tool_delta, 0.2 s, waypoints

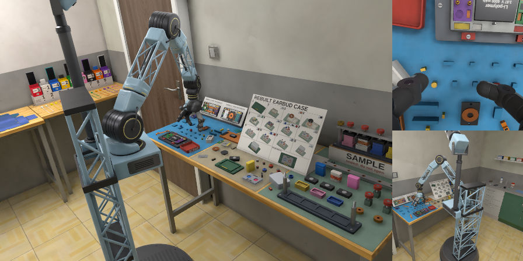R -105 776 1813, -7 100 -3, -62 -3 78, 68, tips 0 -55 176, 30 125 157, 0 36 164, -30 125 157. Camera 851, -5 41 91, 99 12 0

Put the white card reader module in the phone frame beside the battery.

R460480497499503500471t500517484i500500501m500485496r500500501
